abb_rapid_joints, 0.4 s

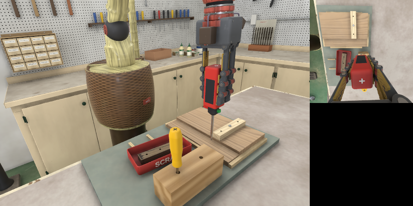R joints 21 32 12 81 0 54 84, 665 -249 255, 2 -2 -100, 97 -25 2, 41. Torso joints 405. Base. Camera 821 -686 435, -58 71 -41, 79 61 -7
MoveAbsJ [21.4,31.8,12.4,80.5,-0.4,53.6,83.7], vmax, fine, tool0;
g_MoveTo 41.2;
Set_torso [405.4];
Set_base [0.0,0.0,0.0];

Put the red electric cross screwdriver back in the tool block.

MoveAbsJ [26.2,35.6,11.3,75.7,-0.8,55.8,80.8], vmax, fine, tool0;
g_MoveTo 31.7;
Set_base [0.0,-0.1,0.0];
